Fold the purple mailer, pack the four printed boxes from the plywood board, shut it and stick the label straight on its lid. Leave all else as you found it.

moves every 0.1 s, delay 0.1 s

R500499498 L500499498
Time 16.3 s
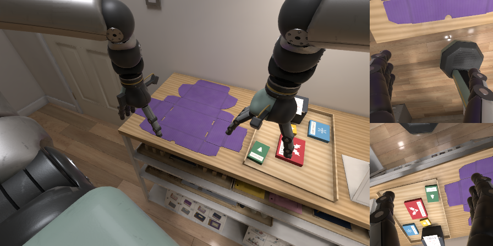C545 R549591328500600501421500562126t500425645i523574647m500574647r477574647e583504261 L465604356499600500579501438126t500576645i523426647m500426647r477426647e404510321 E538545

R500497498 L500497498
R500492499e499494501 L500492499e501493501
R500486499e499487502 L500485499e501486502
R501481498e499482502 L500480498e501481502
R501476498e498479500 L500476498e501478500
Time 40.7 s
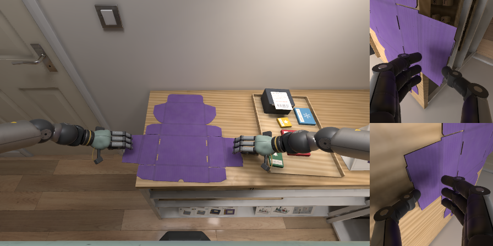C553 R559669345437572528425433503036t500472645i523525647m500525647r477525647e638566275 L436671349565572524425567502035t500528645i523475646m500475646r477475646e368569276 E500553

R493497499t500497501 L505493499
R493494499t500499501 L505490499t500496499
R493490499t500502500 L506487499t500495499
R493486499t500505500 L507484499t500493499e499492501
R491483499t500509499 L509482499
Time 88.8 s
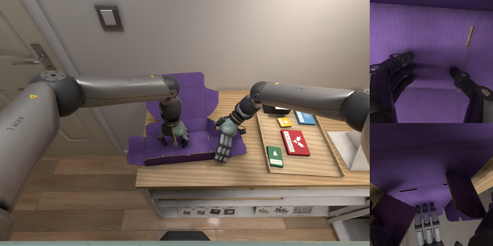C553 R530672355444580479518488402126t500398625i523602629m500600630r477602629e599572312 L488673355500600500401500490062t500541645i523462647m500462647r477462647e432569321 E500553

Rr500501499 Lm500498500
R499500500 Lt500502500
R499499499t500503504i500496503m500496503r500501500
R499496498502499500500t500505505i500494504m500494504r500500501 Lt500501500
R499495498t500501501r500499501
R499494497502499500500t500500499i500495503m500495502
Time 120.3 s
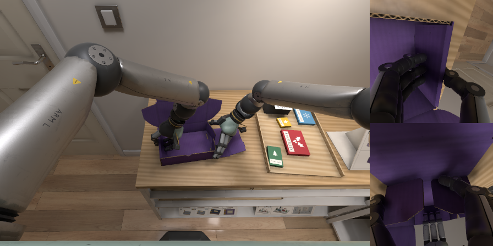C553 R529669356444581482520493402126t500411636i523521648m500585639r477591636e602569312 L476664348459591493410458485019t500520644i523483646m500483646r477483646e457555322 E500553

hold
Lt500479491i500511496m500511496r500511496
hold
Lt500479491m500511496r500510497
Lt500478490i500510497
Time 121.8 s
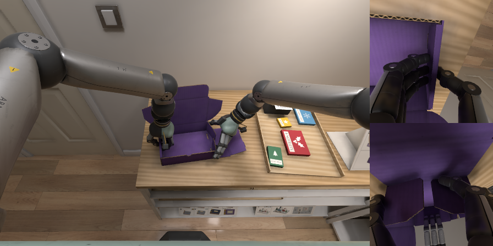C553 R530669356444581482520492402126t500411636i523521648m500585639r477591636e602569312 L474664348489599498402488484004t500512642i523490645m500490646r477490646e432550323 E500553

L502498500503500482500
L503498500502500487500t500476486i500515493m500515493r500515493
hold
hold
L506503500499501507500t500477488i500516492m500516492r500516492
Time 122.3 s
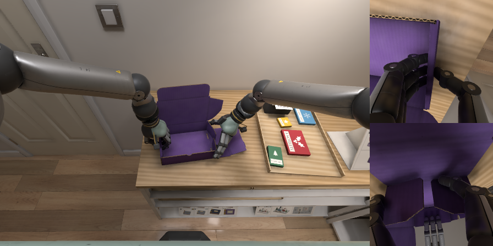C553 R530669356444581482520492402126t500411636i523521648m500585639r477591636e603569312 L474663348509600501402510484003t500510641i523490646m500490646r477490646e414550318 E500553

L507506500498501515500
L507508500497500517500
L507510500497500518500
L506514500497500518500t500474484i500514493m500514493r500514493
L506516500497500517500
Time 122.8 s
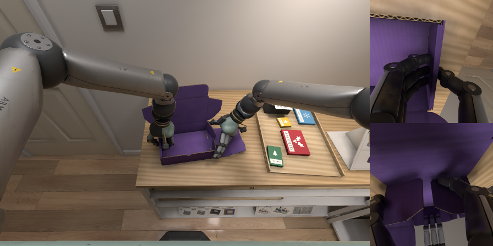C552 R530669357444581482520493402126t500411636i523520648m500585639r477590636e602569313 L475664349482598497403481484004t500513642i523492644m500492644r477492645e433551324 E500553

Ri500501498 L504514500498501511500
Ri500503498
Ri500505498 Lt500469483i500510497m500510496r500510496
Ri500503499
Ri500502502
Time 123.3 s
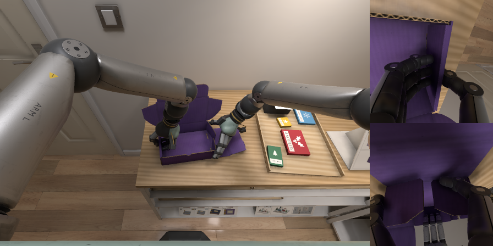C553 R529670357443581483520493402126t500411636i523523644m500585639r477592635e602570312 L476665349469595495406469485004t500516643i523495642m500495642r477495642e447553324 E500553

Ri500498503
L501512499500500500500
L501514499500500501500
Ri500498503 L501516499499501502500
Ri500494503 L501518499499501503500
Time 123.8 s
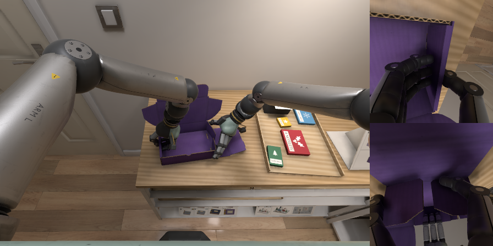C552 R529670357443581483520493402126t500411636i523522645m500585639r477592635e602570312 L475665349468595495407468484004t500517643i523495643m500495642r477495642e448554324 E500553

Ri500492502 L501519499499500503500
Ri500491502 L500518499
Ri500492502
Ri500493502 L500515499499501500500
hold
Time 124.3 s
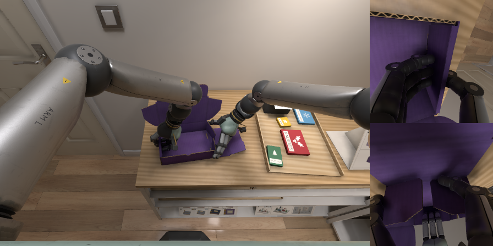C552 R529669357444581483520493402126t500410636i523520647m500585639r477590636e602569313 L476667349464593495408464485004t500518644i523496642m500496641r477496641e452556324 E500553

hold
R502505500 L498515499500500494500
R505500501503500500500 L496515498501500488500
R510496503504501498500i500502498 L495513498501500485500e460498502
R515493503505502497500i500509498 L495511497502500485500
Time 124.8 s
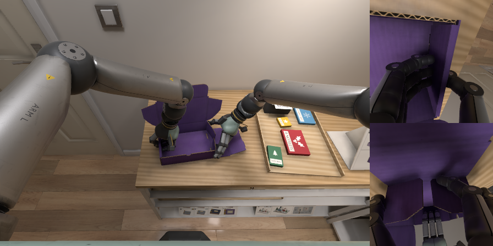C553 R531668356445582484520494402126t500412637i523517649m500585639r477590637e603568311 L475668348475597496405475484003t500518644i523497642m500497641r477497641e445555323 E500553

R518491503505502496500i500509498 L494511497502500485500
R517492504504502495500i500503499 L494511498502500486500
R509496503 L495512498501501491500
R502499502501501499500i500497500
L498513498499500499500
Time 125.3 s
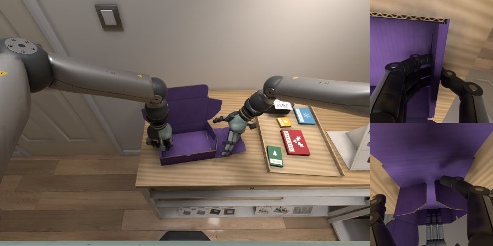C553 R539665358449586491516499401126t500413637i523523646m500585639r477590637e609564308 L475668348496600500401496484003t500515643i523494643m500494643r477494643e425552322 E500553

hold
L498512498
R499500500 L499500500500500500500
hold
hold
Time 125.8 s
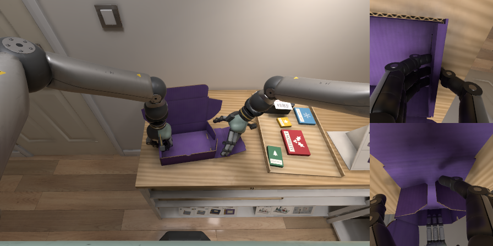C553 R539666358449586491516499401126t500413637i523521646m500585639r477590637e610564307 L474667348496600500401496484003t500514643i523493644m500493643r477493643e424552321 E500553

hold
hold
R500499498 L498508497501500494500
L496513495501500488500
R499500499500500499500 L496513495501500491500
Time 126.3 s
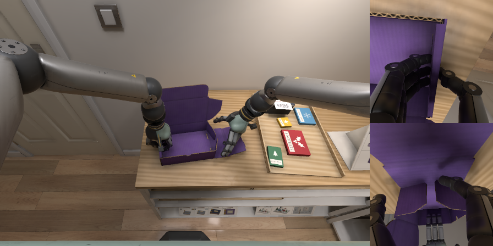C553 R539665357449586491516499401126t500413637i523521646m500585639r477590637e610564307 L474668348502600501401502484003t500514643i523493644m500493643r477493643e421552320 E500553

hold
hold
L499513496
R500500499
hold
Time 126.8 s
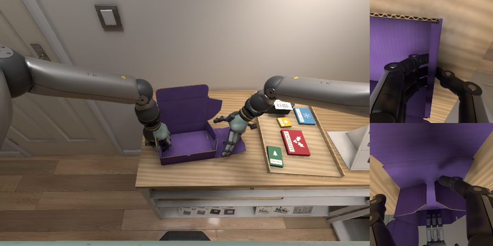C553 R539665358450586491516499401126t500413637i523521646m500585639r477590637e610564308 L474668348507600502402507484003t500512641i523492644m500492644r477492644e415553319 E500553

Rt500520507i500529500m500499501r500496502
R500499501501500499500t500524507m500496503r500493505
R500499501501500498500t500524507m500492506r500490507
R500499500500500498500t500518503m500490507r500490507
R500500500500500498500t500514501m500489505r500489506
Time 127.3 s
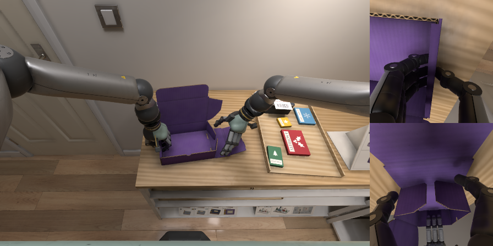C553 R539665358451587492516500401126t500432644i523546647m500582642r477584640e610563308 L474668348507600502402507484003t500512641i523492645m500492644r477492644e415553319 E500553

R501500501t500510500m500488503r500488504
R501499501500500498500m500488501r500488502
Rm500489500r500490501
R500499500501500498500t500502500m500490499r500491500
Rt500502500m500490500r500491500
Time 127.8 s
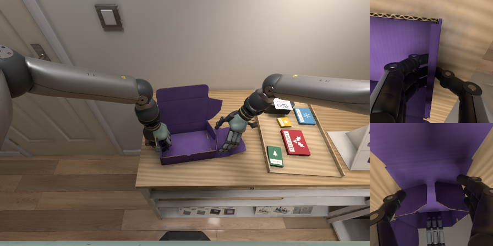C553 R540665358454589492516500401099t500446645i523550646m500563647r477566647e609563308 L474668348507600502402507484003t500512641i523492645m500492644r477492644e415553319 E500553

R500499500500500498500t500502500m500490500r500490500
R500500501500500498500t500498500m500495500r500489500
R500499501t500499500m500495500r500495500
R500499500500500498500t500500499r500495500
R499500500t500501500m500499500r500499500
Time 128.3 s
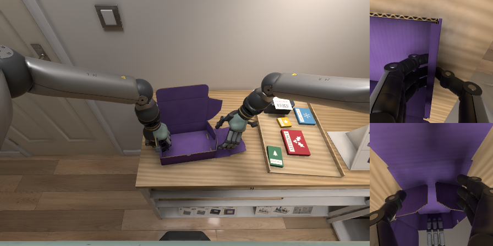C553 R540665358457590493516500401088t500446645i523550646m500552647r477553647e609562309 L474668348507600502402507484003t500512641i523492645m500492644r477492644e415553319 E500553

R497500499500501499500t500505500i500497500m500497500r500496500
R494500499t500500501i500500501m500499500r500499500
R492500499t500503500i500499500m500498500r500498500
R489500498500499499500t500500499i500501500m500501500
R486500497t500500499i500501500m500501500
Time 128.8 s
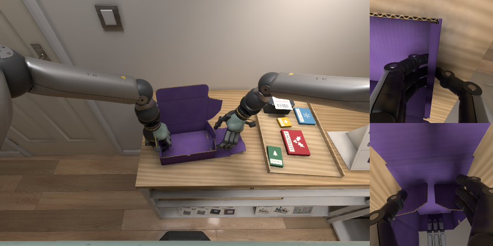C553 R538665358458591493515500401084t500448645i523549647m500550647r477550647e608562309 L474668348507600502402507484003t500512641i523492645m500492644r477492644e415553319 E500553

R481500498501500498500t500499500m500501500
R478500497501501497500m500499500
R475500496501500497500m500499500r500501500
R474500496500500497500
R474501495500500497500
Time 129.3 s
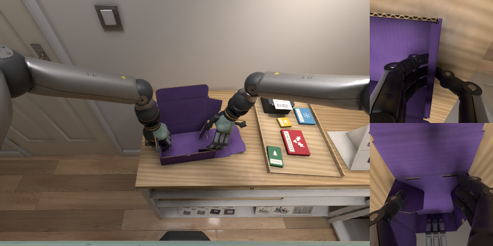C553 R527665356462592494515500401084t500448645i523550647m500550647r477549647e602562313 L474668348507600502402507484003t500512641i523492645m500492644r477492644e415553319 E500553

R475501496501500497500r500502500
R483493498501500497500
R497478501
R507467502m500501500
R511465501e511477497
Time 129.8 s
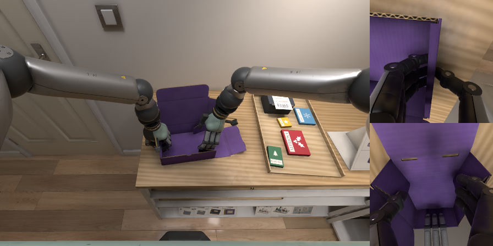C553 R520659355467594495515500401083t500449645i523550647m500549647r477550647e597560316 L474668348507600502402508484003t500512641i523492645m500491644r477491644e415553319 E500553

R509473501
R504487500
Rr500499500
hold
hold
